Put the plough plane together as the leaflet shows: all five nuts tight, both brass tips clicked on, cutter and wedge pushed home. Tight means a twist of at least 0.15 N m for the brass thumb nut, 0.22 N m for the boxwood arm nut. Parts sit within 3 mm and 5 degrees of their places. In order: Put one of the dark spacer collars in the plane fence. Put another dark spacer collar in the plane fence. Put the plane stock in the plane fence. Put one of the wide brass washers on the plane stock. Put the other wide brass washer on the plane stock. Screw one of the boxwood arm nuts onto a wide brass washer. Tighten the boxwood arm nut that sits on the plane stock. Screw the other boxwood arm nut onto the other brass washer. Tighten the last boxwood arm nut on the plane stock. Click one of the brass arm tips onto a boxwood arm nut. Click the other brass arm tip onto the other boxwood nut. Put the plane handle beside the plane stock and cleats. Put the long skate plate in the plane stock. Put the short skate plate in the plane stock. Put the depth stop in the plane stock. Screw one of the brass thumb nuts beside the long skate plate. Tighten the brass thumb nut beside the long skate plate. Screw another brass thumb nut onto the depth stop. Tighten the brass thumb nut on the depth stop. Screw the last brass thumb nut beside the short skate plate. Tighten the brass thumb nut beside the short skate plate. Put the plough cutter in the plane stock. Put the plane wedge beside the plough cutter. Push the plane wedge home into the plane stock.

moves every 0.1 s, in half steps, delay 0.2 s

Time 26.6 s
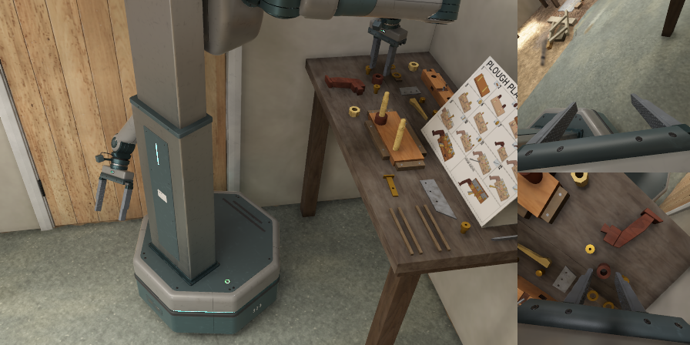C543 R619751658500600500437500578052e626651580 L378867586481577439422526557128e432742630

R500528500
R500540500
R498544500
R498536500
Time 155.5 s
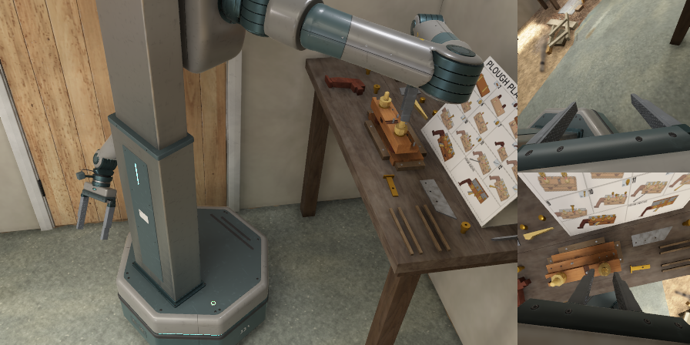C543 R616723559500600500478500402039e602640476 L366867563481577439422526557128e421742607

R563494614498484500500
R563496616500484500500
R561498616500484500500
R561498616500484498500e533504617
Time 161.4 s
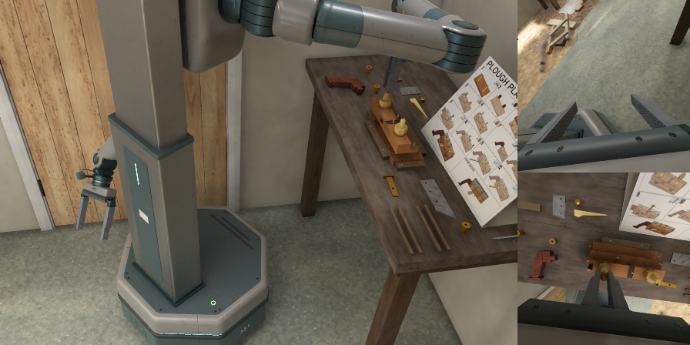C543 R610726592500600500515500401016e615643509 L366867563481577439422526556128e421742607

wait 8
R498504500
R498508500
R498514500
R498514500500500498500
R498514500
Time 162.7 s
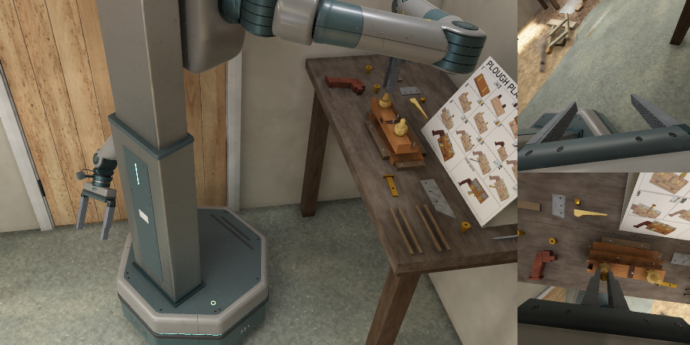C543 R610727592500600500516500401016e615644509 L366867563481577439422526557128e421742607

R498514500
R498514500
R498512500
hold
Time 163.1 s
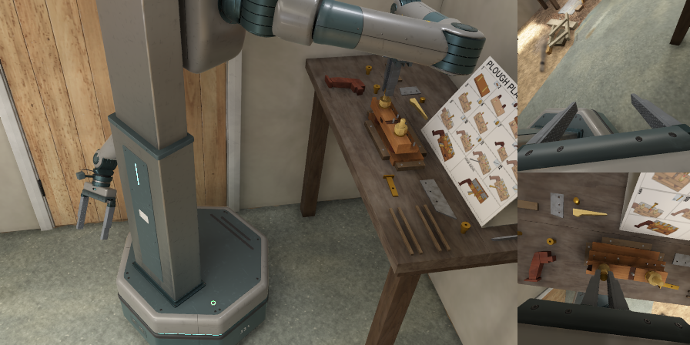C543 R610730592500600500516500401016e615645510 L366867563481577439422526557128e421742607

hold
hold
hold
R496500500500500500511
hold
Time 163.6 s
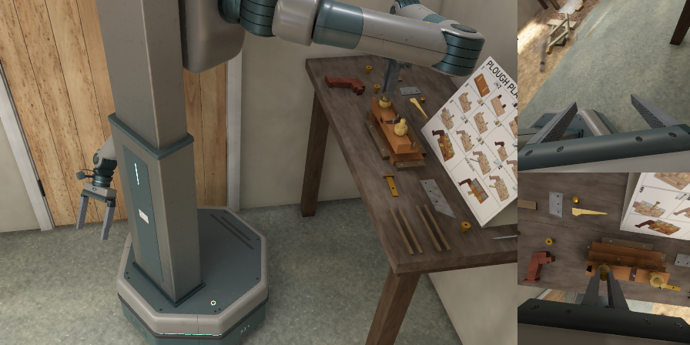C543 R610731592500600500516500401016e615646510 L366867563481577439422526557128e421742607

hold
R498498500
R498492500
R498484500
R498476500
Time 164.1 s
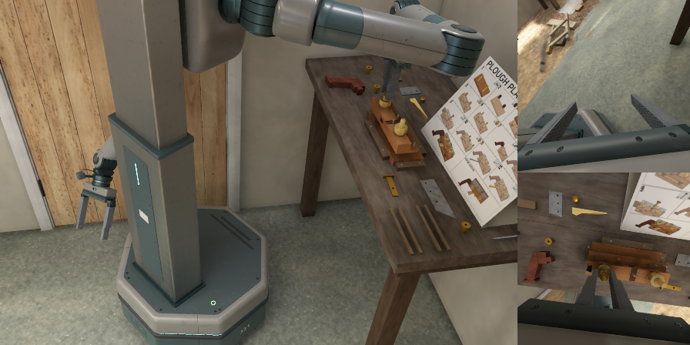C543 R610732592500600500516500401027e615646510 L366867563481577439422526557128e421742607

R496470498
R496474498
hold
hold
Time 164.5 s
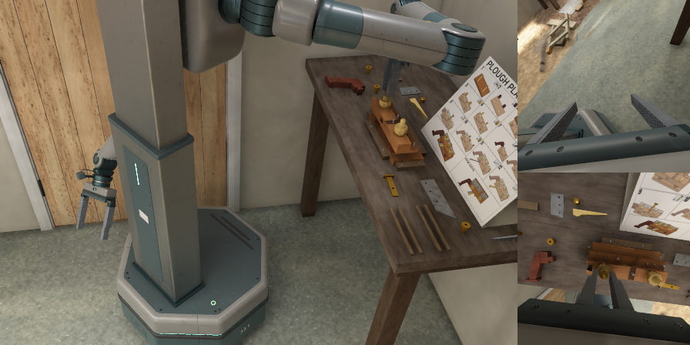C543 R610729592500600500516500401027e615645509 L366867563481577439422526557128e421742607

hold
R498496500500500500472
hold
hold
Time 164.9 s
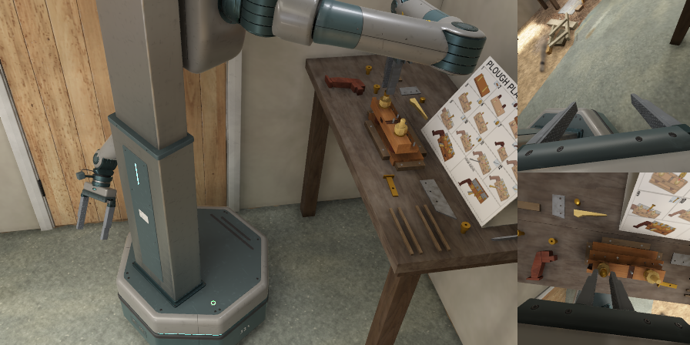C543 R610727592500600500516500401027e615644509 L366867563481577439422526557128e421742607

hold
R498502500
R498508500
R496514500
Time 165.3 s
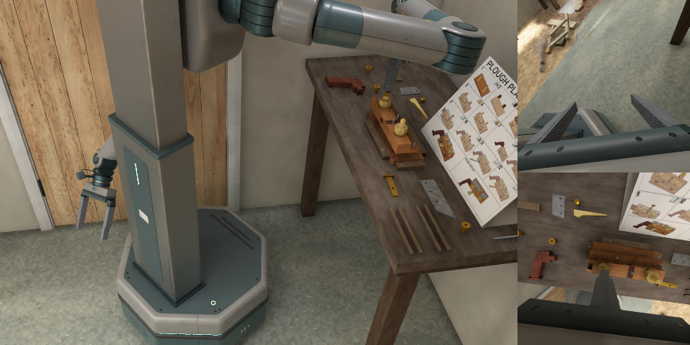C543 R610727592500600500516500401000e615644509 L366867563481577439422526557128e421742607

R496516500
R496518500
R496524500
R496530500
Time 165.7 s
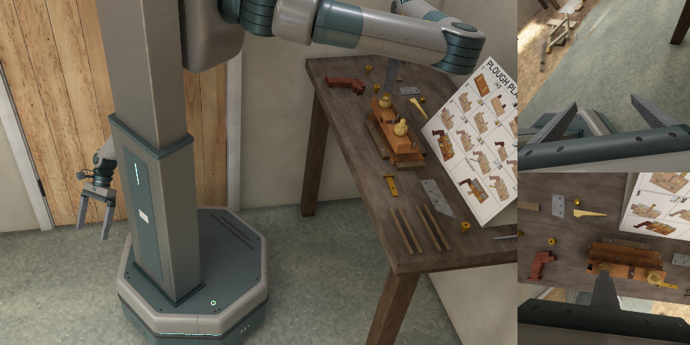C543 R610728592501600500515500401000e615645509 L366867563481577439422526557128e421742607

R496534500
R496534500
hold
hold
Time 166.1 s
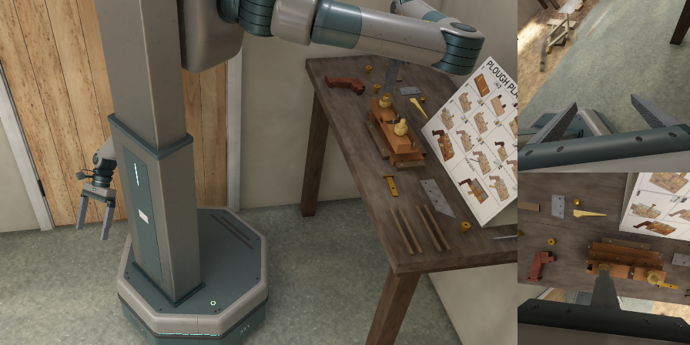C543 R610728592501600501515500401000e615645509 L366867563481577439422526557128e421742607

R496526500
R496516500
R496506500
R498494500500500502533e500492502
R500484504e502484504
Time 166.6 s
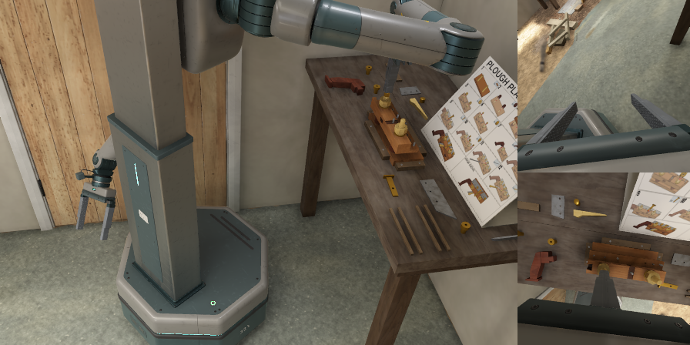C543 R610728592501600500515500401000e615645509 L366867563481577439422526557128e421742607

R506476510500500500500e502484508 Le498498500
R527474529
R551482549
R576498568
